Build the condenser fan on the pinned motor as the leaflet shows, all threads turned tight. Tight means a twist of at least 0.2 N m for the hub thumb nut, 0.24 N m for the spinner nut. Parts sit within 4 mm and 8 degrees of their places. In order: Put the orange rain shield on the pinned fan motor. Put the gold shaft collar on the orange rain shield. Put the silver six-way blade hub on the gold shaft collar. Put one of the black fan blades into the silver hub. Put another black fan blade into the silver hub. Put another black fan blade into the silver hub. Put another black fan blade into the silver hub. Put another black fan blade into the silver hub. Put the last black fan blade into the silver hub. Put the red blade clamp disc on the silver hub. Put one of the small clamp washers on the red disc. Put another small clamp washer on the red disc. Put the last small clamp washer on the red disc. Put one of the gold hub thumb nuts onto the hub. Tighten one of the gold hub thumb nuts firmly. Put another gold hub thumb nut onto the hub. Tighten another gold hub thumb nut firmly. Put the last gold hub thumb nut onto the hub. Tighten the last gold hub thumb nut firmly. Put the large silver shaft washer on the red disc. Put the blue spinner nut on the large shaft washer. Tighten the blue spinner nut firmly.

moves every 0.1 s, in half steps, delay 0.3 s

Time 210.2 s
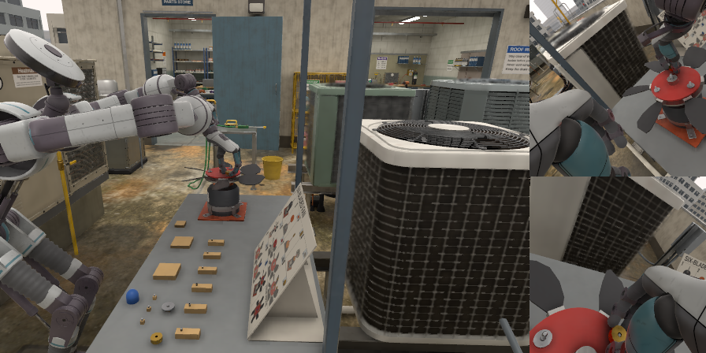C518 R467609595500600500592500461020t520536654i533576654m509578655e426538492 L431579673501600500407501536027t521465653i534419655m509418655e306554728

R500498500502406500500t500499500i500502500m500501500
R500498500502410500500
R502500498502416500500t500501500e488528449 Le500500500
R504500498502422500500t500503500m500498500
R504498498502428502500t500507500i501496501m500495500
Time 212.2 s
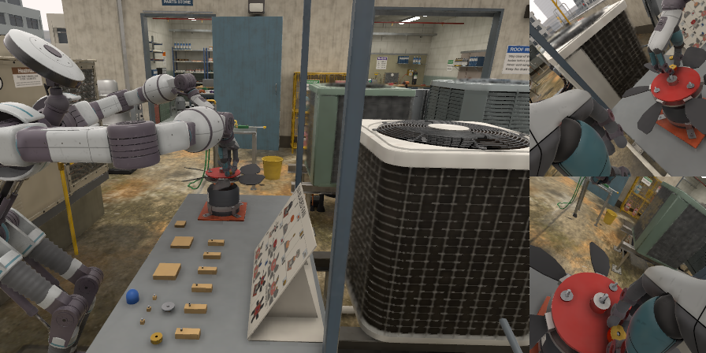C518 R467609594500600500530500595015t520539653i534574654m509575654e421550463 L431579673501600500407501536027t521465653i534419655m509418655e306554728

R502500500500590498500t508525491i498489496m499488494
R502500500498596498500t508528490i497488496m499487494
R502498500498592498500
R502498500498582500500t509528490e518486578
R502498500498558500500
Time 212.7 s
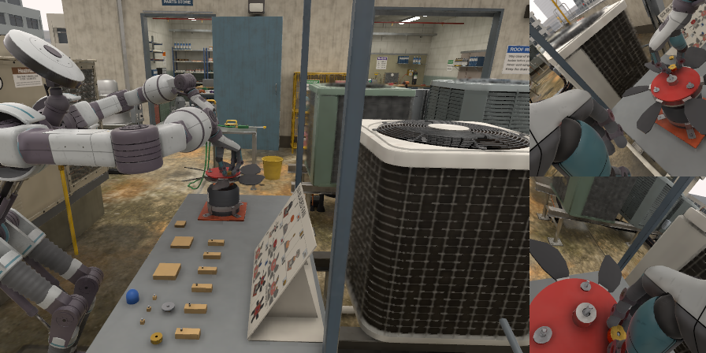C518 R467609594499600501586500551014t518540653i534573654m509575654e423555467 L431579673501600500407501536027t521465653i534419655m509418655e306554728

hold
Rt513528490
hold
Rt513526492i498491497m499488495
Rt506512497i499496498m500494498
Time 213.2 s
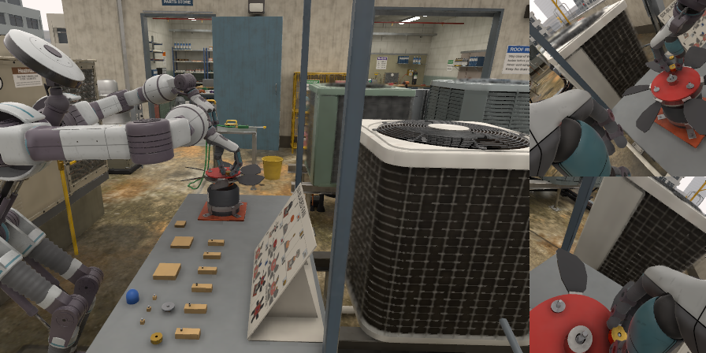C518 R467609594501600501600499496014t515539653i534572654m509575654e426553480 L431579673501600500407501536027t521465653i534419655m509418655e306554728

R500500500t499500500i499500500m501500500
Ri500501500m500501500
Rt501500500i500501500
R500500498500482502500t502500500i500501500m500501500
R500500498500456500500t502499500i500502500m500502500e491504459
R500500496500430500500t502496500i500507500m500506500
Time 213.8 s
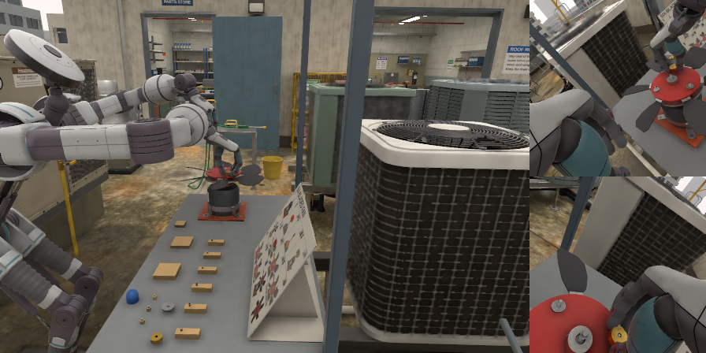C518 R467609594501600500600499495017t514537653i534573654m509577655e426553481 L431579673501600500407501536027t521465653i534419655m509418655e306554728

R498500496500414500500t507502500i500502501m500499500e481514428
R500500496500408502500t506503500i500496501m500495500
R502500498502412500500t504502500i500495500e482516443
R504500498504422500500t501501500i500493500m500499500
R502500498502434502500t499506499i499496499m500499499
